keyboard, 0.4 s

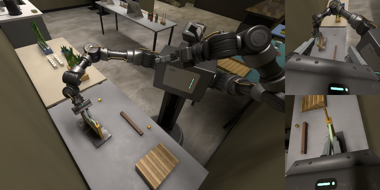R -284 750 458, 52 71 -48, -67 0 -74, 7. L 119 314 489, -70 57 44, 68 33 65, 110. Base. Camera 944, 4 74 67, 100 -6 0

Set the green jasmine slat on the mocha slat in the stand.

R> f1 z15
